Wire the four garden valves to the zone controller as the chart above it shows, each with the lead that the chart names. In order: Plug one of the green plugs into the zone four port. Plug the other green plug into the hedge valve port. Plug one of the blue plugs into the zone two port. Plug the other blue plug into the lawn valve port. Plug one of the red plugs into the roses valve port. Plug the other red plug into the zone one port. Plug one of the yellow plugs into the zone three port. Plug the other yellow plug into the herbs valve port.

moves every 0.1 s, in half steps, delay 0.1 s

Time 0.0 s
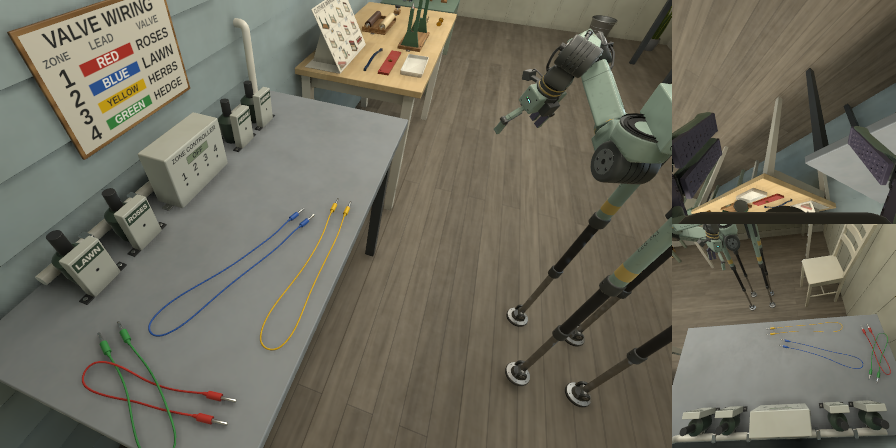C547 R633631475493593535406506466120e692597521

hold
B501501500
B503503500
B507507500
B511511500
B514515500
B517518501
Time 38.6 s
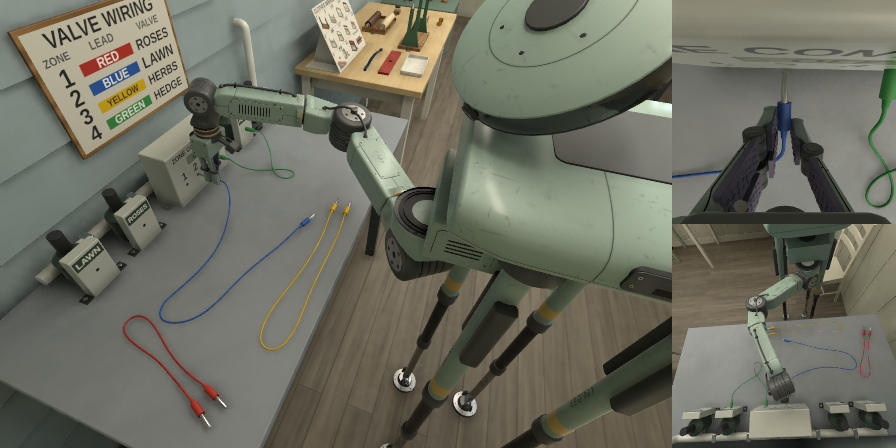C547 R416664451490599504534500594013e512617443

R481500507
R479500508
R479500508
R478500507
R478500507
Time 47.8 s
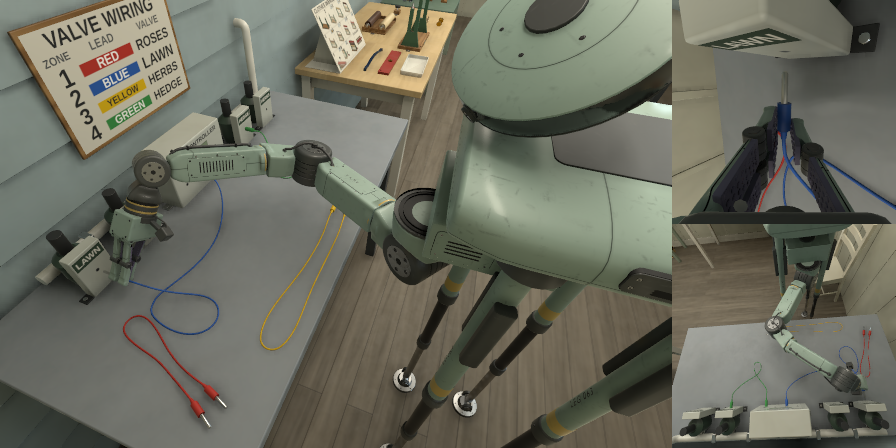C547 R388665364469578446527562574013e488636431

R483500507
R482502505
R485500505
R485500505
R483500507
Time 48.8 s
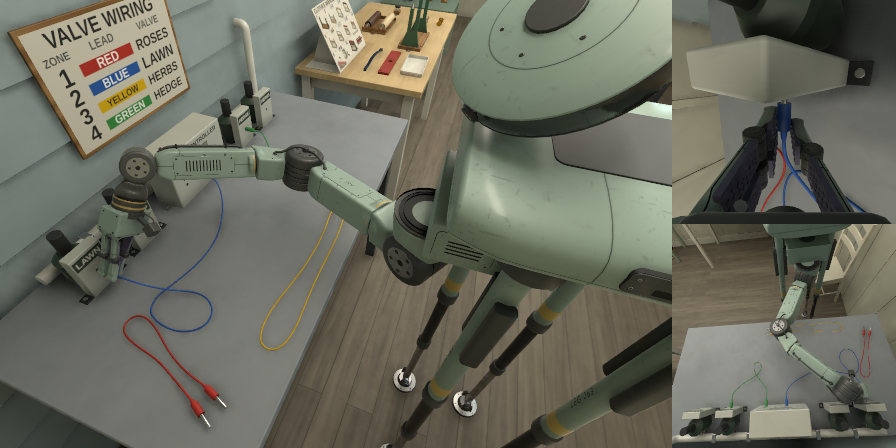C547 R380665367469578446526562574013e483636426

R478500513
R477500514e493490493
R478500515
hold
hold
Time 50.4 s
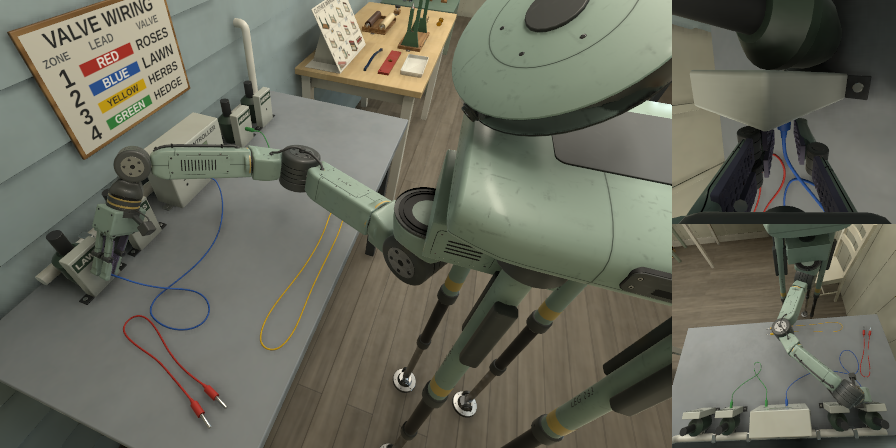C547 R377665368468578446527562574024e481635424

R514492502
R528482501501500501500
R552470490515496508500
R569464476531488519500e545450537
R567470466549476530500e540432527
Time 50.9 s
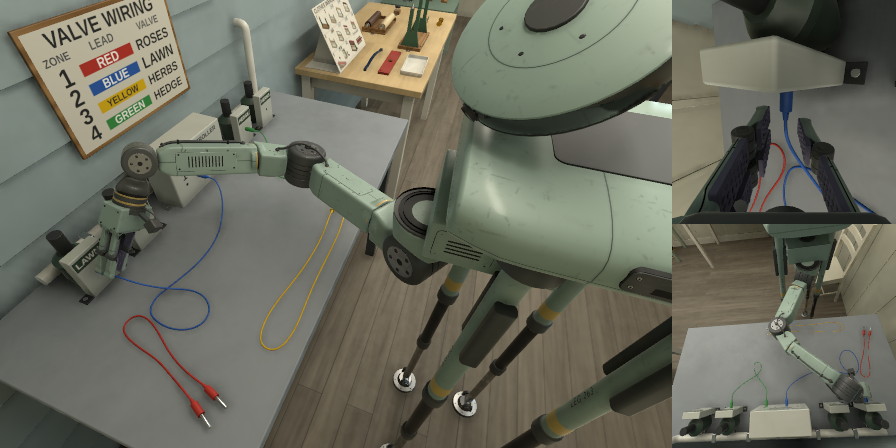C547 R383661367467580449524559577028e486633428

R559480461562466536500e529426512
R553486456569458540500e518426500
R552490453569456540500e514428493
R552492453565452539500e511434488
R554496449563448534500e507436483
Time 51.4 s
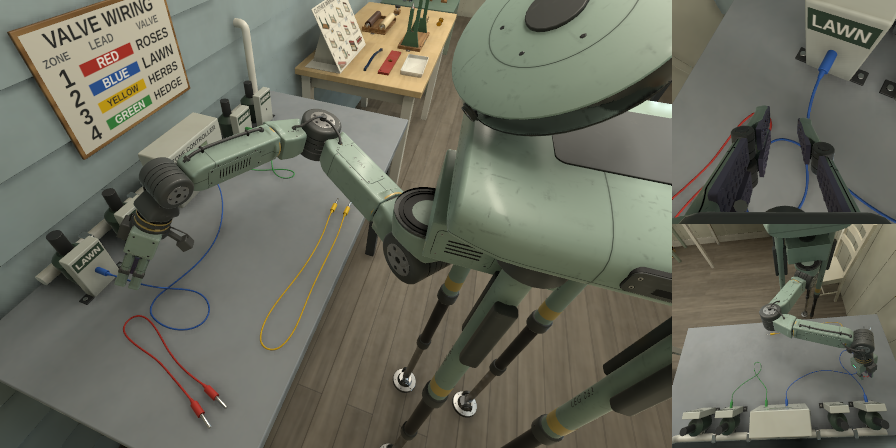C547 R399655356448584483483510598028e493614431

R555496444558440525500e499460483
R556498440553434515500e490494491
R554500439547430510500e491496492
R553502437544430507500e487502491
R553502437546428506500e481508488
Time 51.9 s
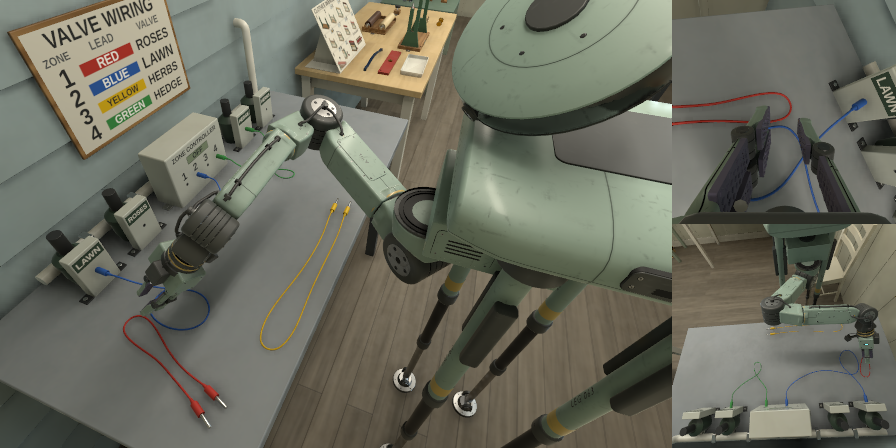C547 R414654341436576491437455564028e493605428

R551504436544426504500
R546504436541426493500
R542504438538426478500e455512463
R535506440535426464500e437526447
R531510444533428454500
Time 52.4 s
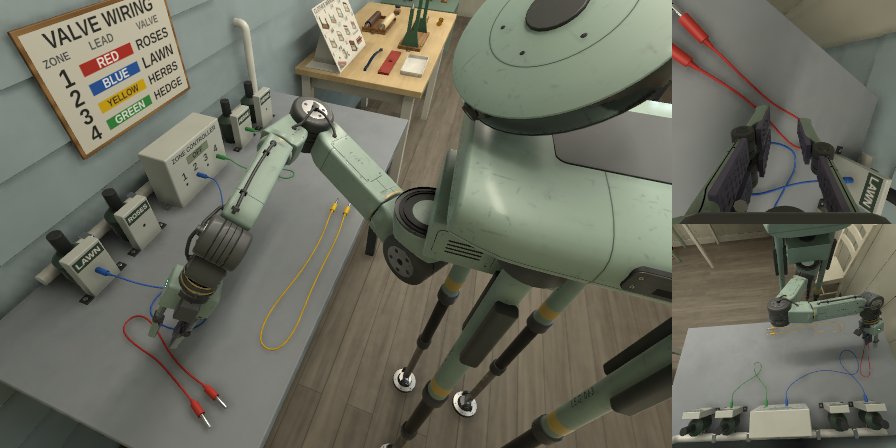C547 R427655324449584481416447490028e485606422

R530508441531428450500
R530512439528434450500
R530520441520452459500
R531526444514470469500
R522526460507486483500e476508449
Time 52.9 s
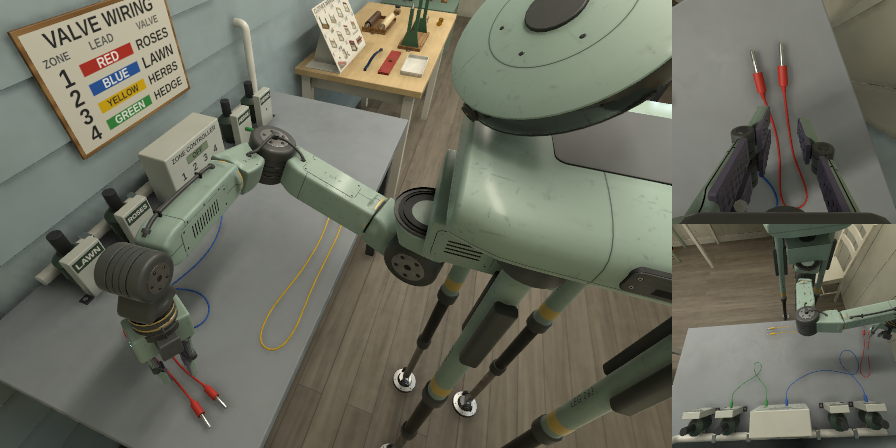C547 R436659308500599489427492432028e467610399

R513522479
R505512494
hold
hold
R500500500
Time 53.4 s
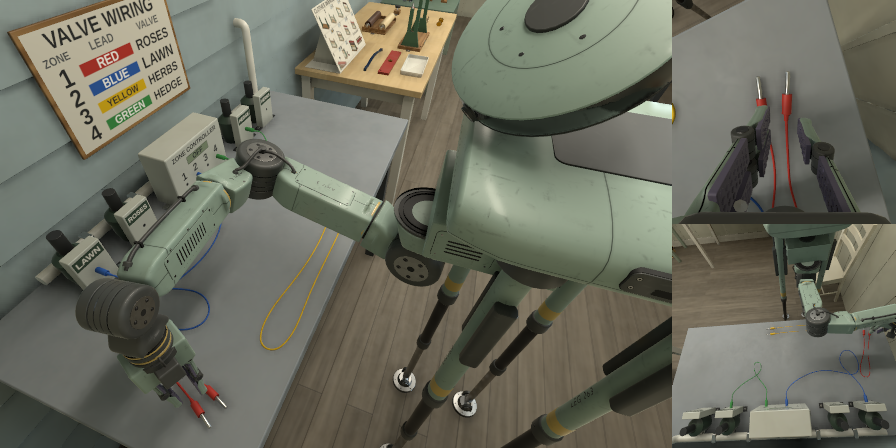C547 R439663303508599493431500428028e464611392

R499502499
R496510496
R493522493
R494536495500502500500
R497546497500504500500
R499546499
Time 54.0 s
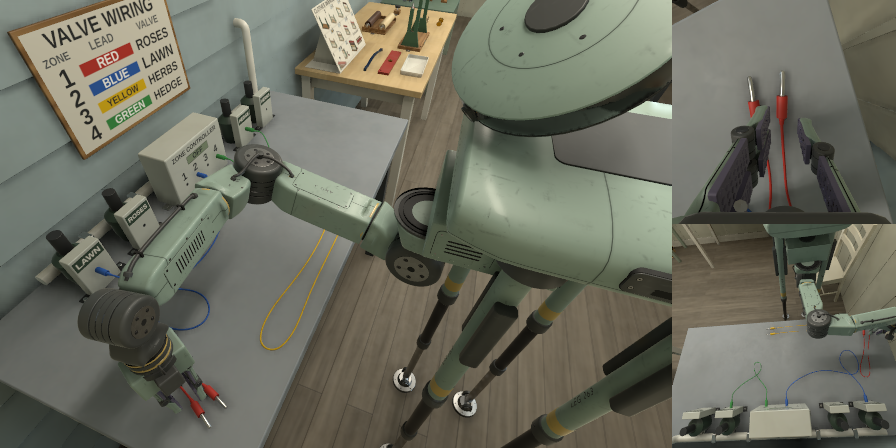C547 R438669302508599493430500428028e463614391

R499540499e497514503
R500530500
R500516500
R500508500
hold
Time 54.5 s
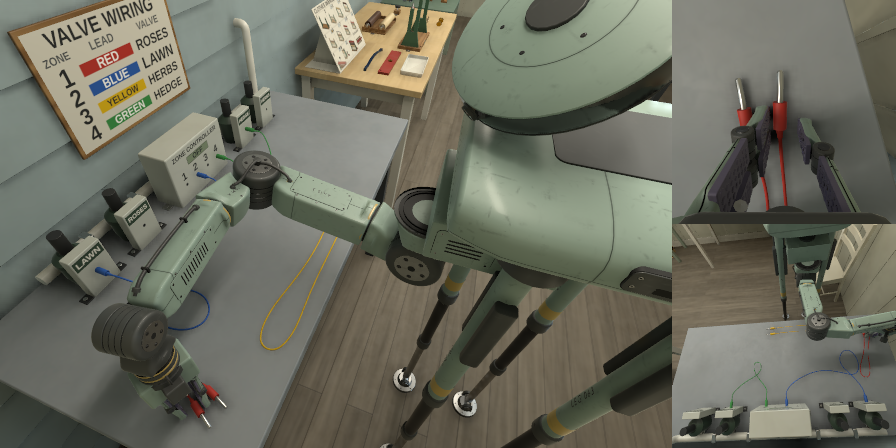C547 R438677301508599493430500429028e462618391

hold
R500500500500500500479
hold
hold
hold
hold
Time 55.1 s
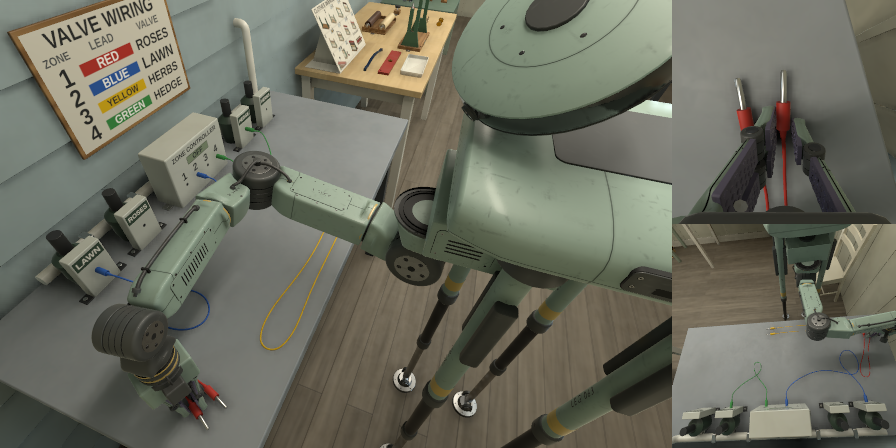C547 R438677301508599493430500429013e462618391

hold
hold
hold
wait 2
R500486503
R499468510499502501500
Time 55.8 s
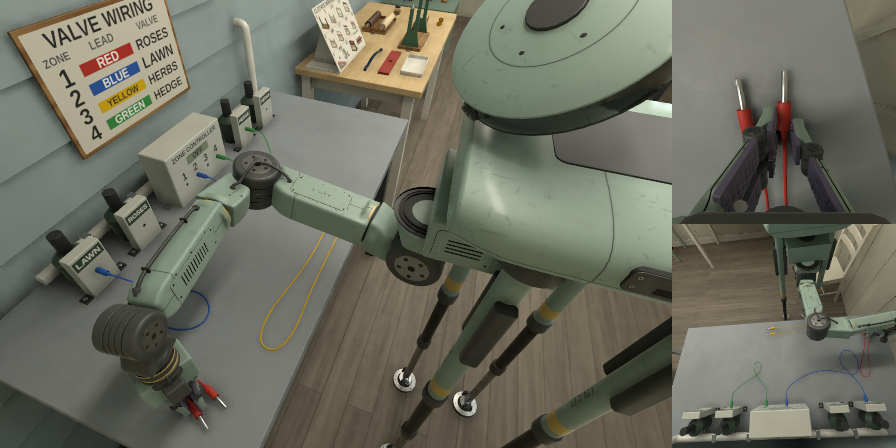C547 R438677301508599493430500429013e462618391

R499450531495508512500
R499442552490516523500e544460574
R500450564485532535500
R501464565480546544500
R501476565477554544500
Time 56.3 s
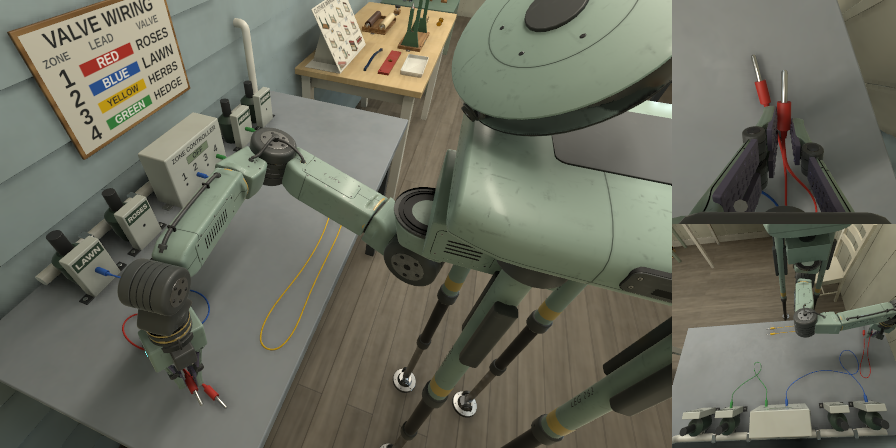C547 R437665311489598486422483440013e471611406

R500480567477558541500
R496484568475560534500
R493486571475564526500e563496556
R488486577474566512500e555504549
R485488580473564500500e549508541
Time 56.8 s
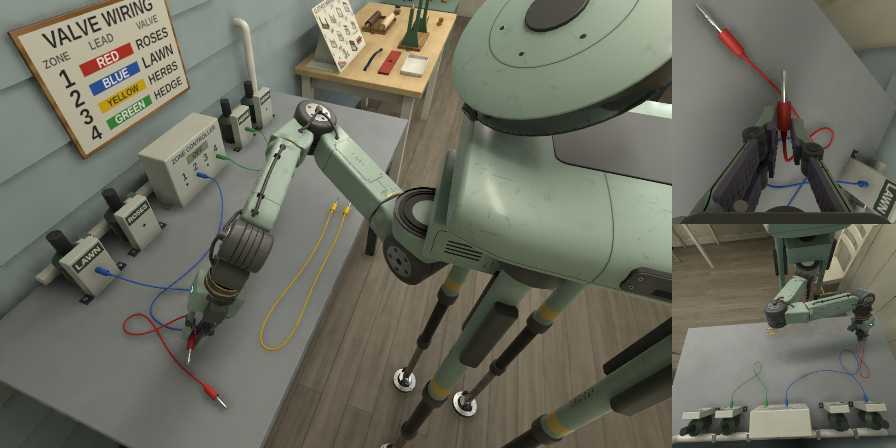C547 R437660330447583484416446495013e491608427

R482492583470566498500e549514538
R480492583469568499500e546518535
R479496581469564502500e543524533
R479500581469564505500e542528531
R477502581466564508500e541532529
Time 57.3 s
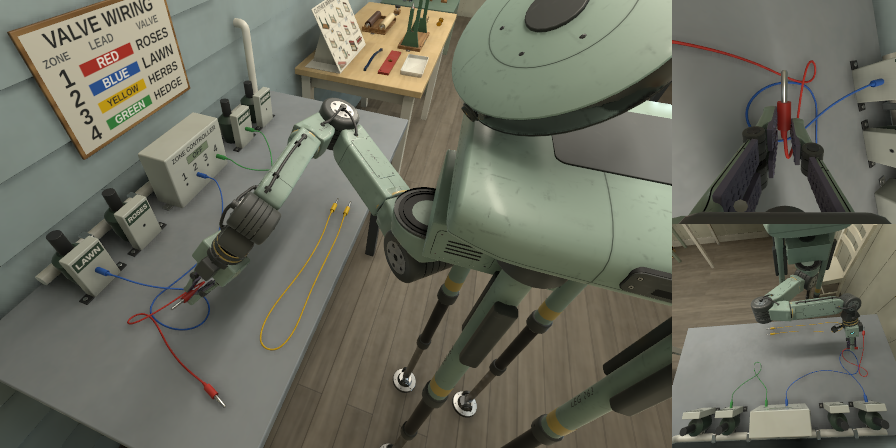C547 R432657352441580495432453557013e504612438

R472502580466564508500e536536526
R468504578463562502500e530538521
R466506574460558494500e525540520
R465506570454550483500e519542514
R464506565446544474500e512548511
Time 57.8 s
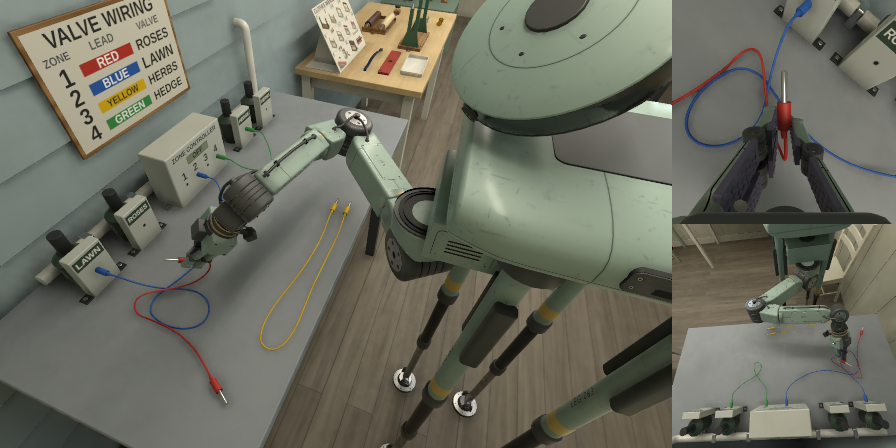C547 R424658373439579503478479595013e513622444

R465508557443538468500e503548505
R461510556440536465500
R458512554441530467500
R451514553443526468500
R448518547459516474500
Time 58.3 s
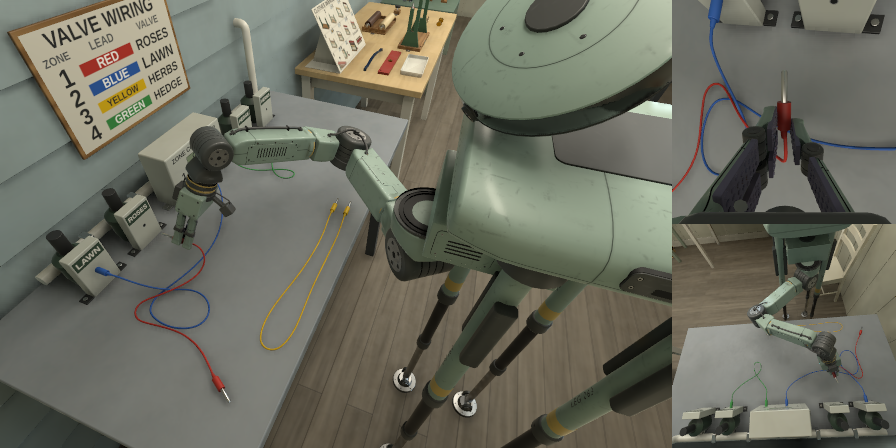C547 R414660389462589475516533593013e512635445

R444520542471508482500e455518479
R455514527487502491500e465504482
R470506516e478496489
R485502508
hold
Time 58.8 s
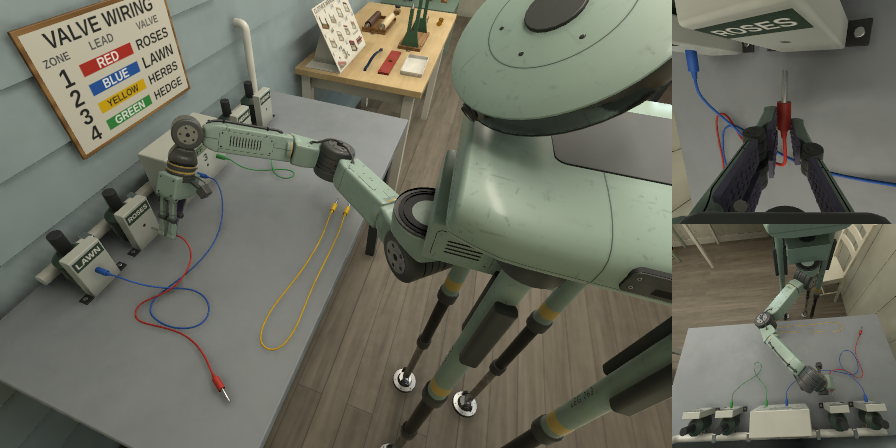C547 R402664398473586456529550582013e503640440

R500500500
hold
R497500500
R489500504500502500500
R482500505
R481498507
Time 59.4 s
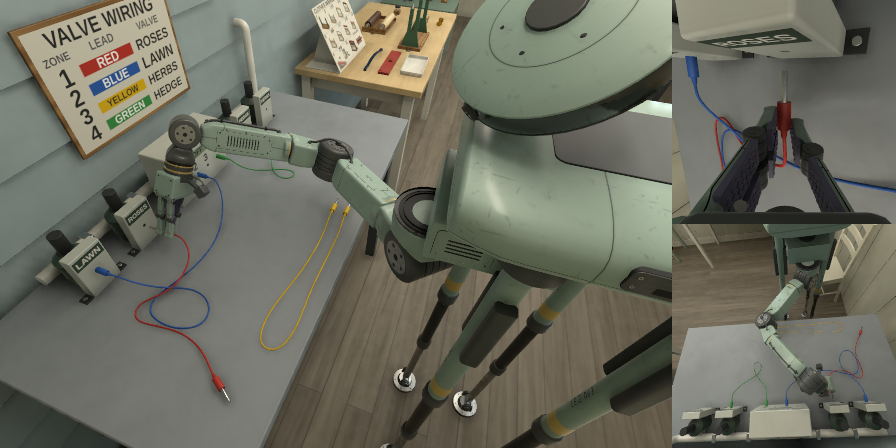C547 R400664399473586457529550582013e501640440

R485498505
R485500505
R485500505
R482500508
R479500508
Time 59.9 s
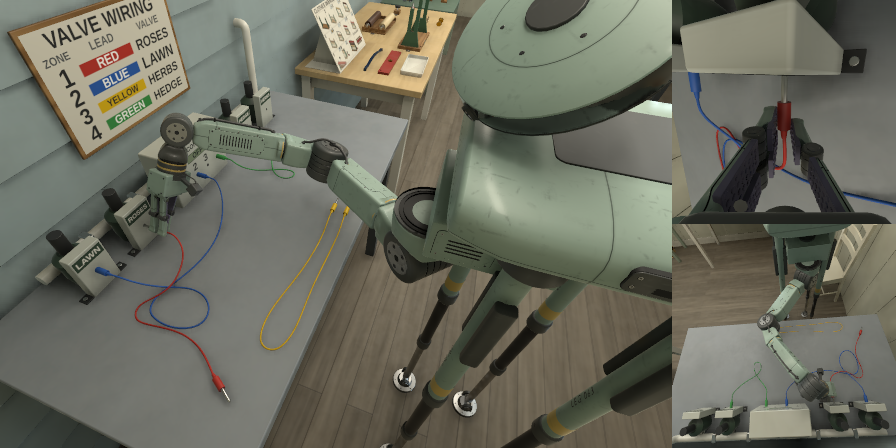C547 R396664400473586457529550582013e498639437

R478500510
R478500510
R478500510
R477500511500502503500
R481500510
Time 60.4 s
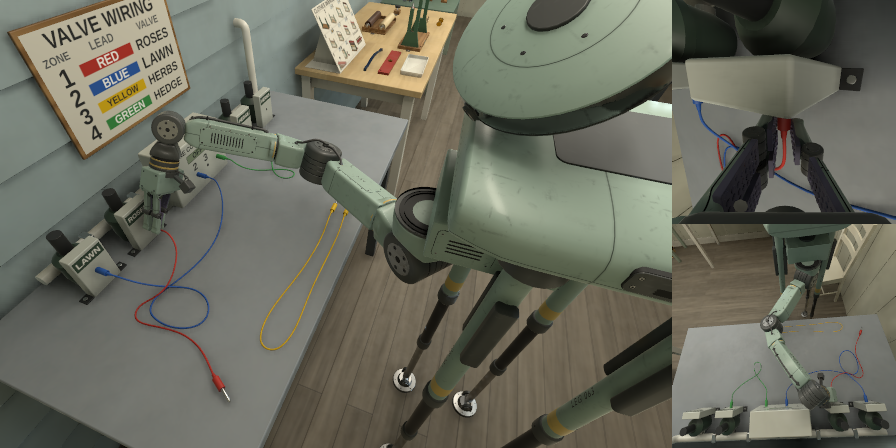C547 R391664402474586457529550582013e493638434

R484500509
R484500509e494490498
hold
hold
hold
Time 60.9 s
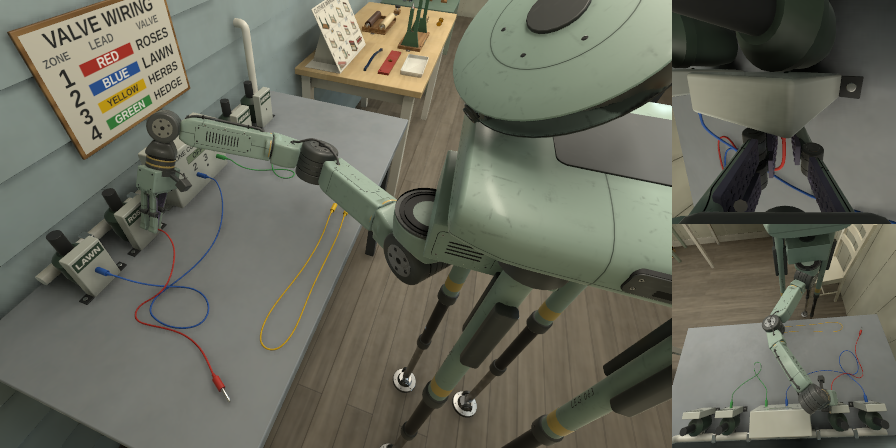C547 R390664402475586456529550582013e491636433

R495500503
R501500499
R503500497
hold
hold
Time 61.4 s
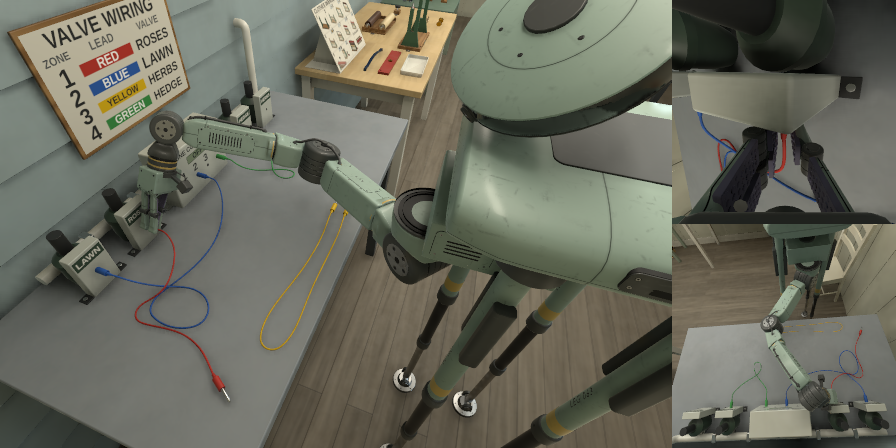C547 R390664402472586457529550581013e493637434

R500498500500500500515
hold
hold
R503498500
R513490501
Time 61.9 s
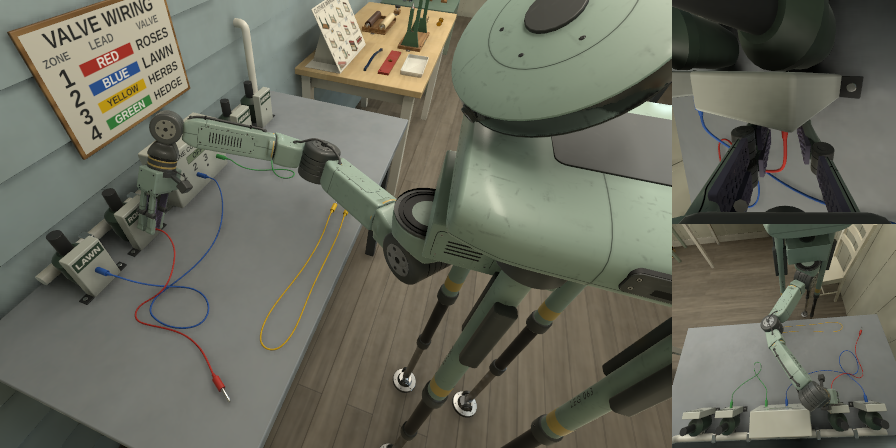C547 R390664402472586457529550582028e493637434

R528478495501500501500
R550468480513496509500
R564464461529490518500e557472535
R565468448550478528500
R556480443565468536500
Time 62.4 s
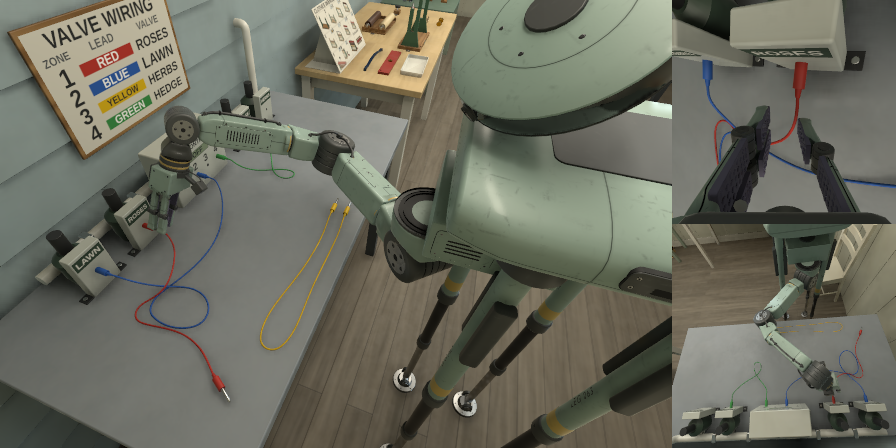C547 R401657397465589469521539590028e502634440

R552488439570462538500
R550490437570458538500
R548492433566452531500e517450502
R552496426561444525500e510448495
R552498420553436512500e502452491
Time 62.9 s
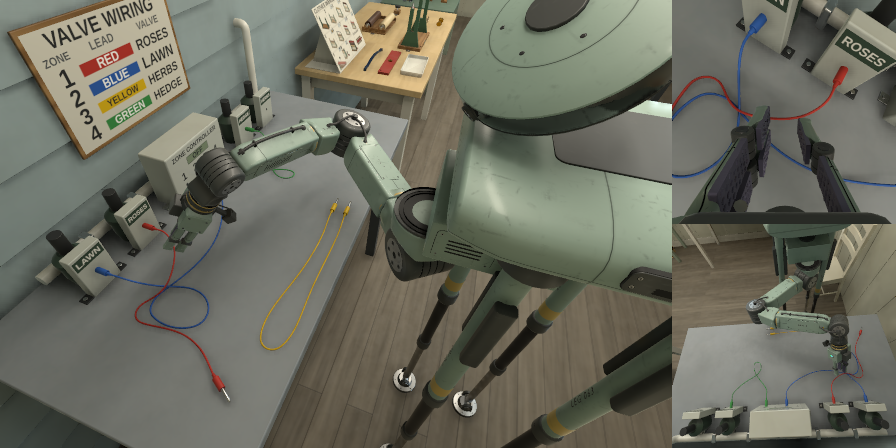C547 R415654380440580506479477595028e511622443

R550498419545434500500e492460488
R549500415544428496500e486464485
R547502414542428495500e481466483
R546504415541428490500e473466476
R544504414539426486500e463470470
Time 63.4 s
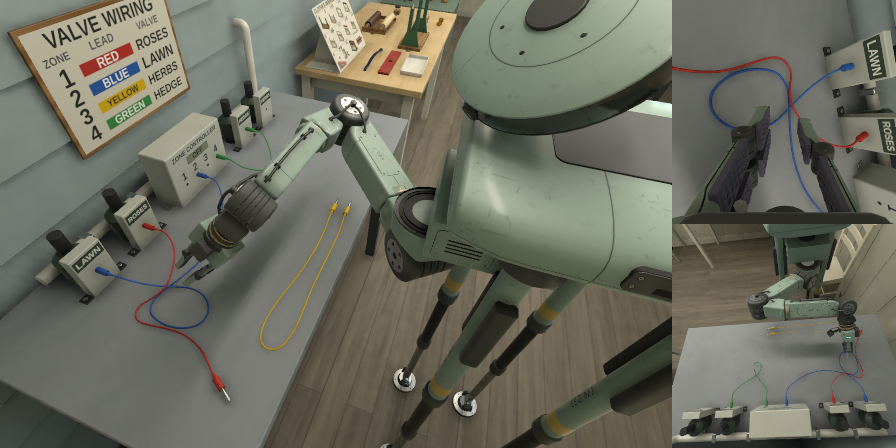C547 R428654357437577499431445547028e509610440

R539504417534426480500e455474466
R536506417530426473500
R532508422526426462500
R528508426523428453500
R524510425519430448500
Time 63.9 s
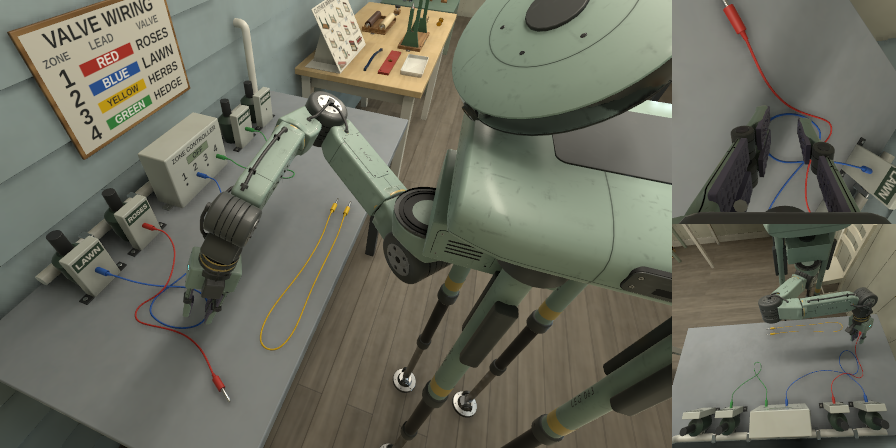C547 R439655336464592488411462475028e495604429

R525516423517434448500
R527522425512452457500e420516413
R524526433507474471500e443510426
R518526452505490486500
R508522475501498496500
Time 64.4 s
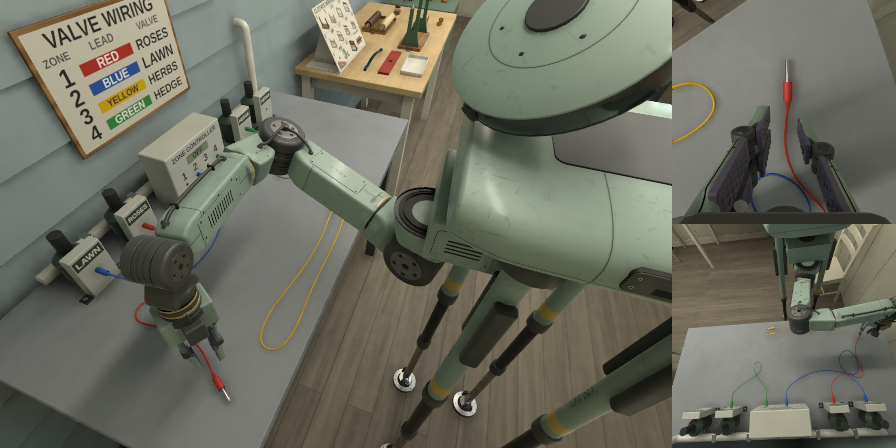C547 R445661316506600492423500436028e473608407

R504512490
hold
hold
hold
hold
R499512499
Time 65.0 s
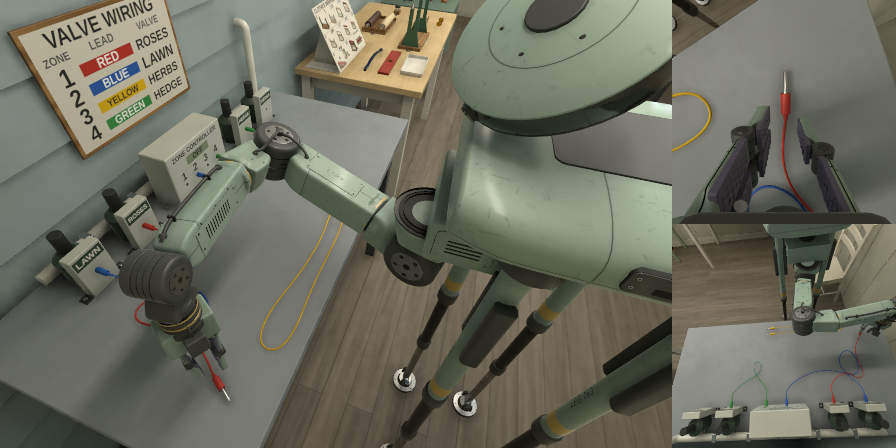C547 R446663314507599492423500436028e471609404

R499524499
R499536499500498500500
R500546500
R500546500e496518502
R499540501500498500500e497514503
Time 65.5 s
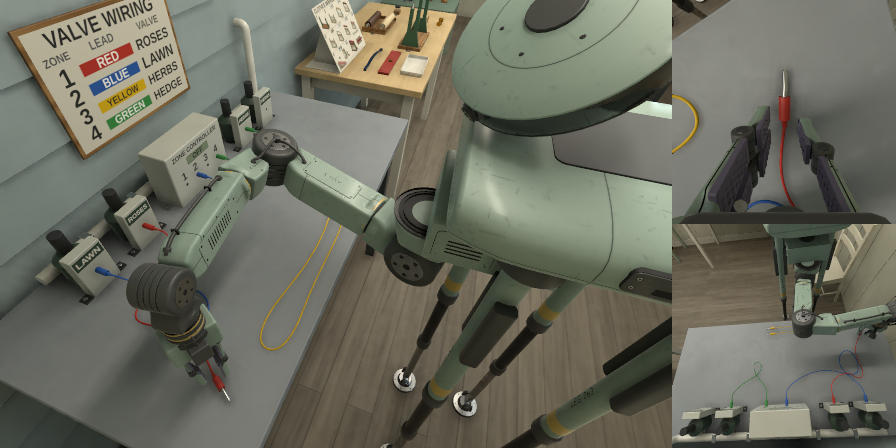C547 R446672314507599492424500435028e469613405

R499528501e499508501
R500518500499500501479e500506503
hold
R501500499500500500500
hold
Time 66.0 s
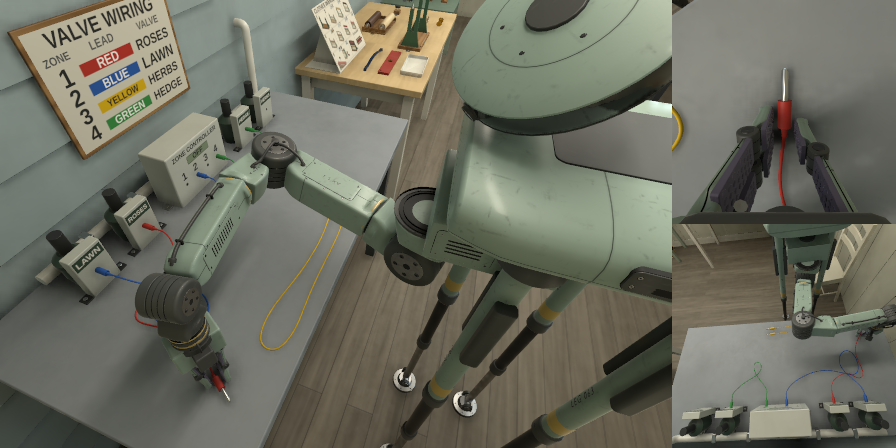C547 R446677314506599492424499435017e469616405

hold
R500500500
hold
R500498500
R500486503
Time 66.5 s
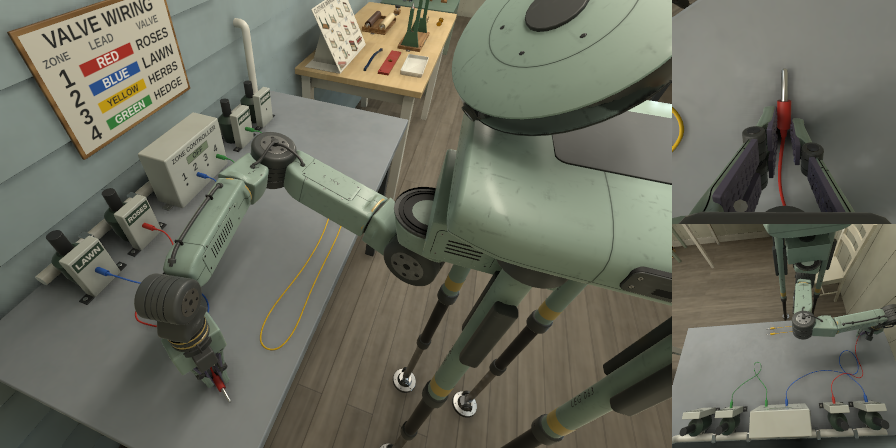C547 R446677314507599492425500434013e469616405

R501470511500502503500
R502454540499506510500
R504444565497512519500e556466566
R505450582495530530500e582458583
R505462588495546539500e597456586
